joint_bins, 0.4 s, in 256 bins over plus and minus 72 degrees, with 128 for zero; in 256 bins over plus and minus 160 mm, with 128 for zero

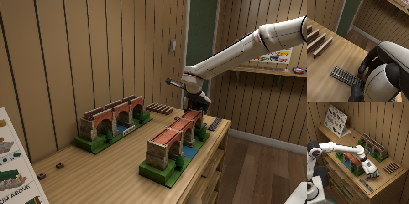R joints -7 18 104 -64 61 92, 675 -48 23, 14 3 -99, 34 -94 2, 19, tips 24 38 154, 24 95 156, 9 62 106, -14 57 94, -30 55 84. Torso joints 423. Base. Camera 72 667 417, 74 -59 -32, -62 -79 2

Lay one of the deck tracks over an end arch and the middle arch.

128 130 129 127 125 132 34 128 128 128 128 128 128 128 128 128 128 128 128 128 128 128 128 128 128 128
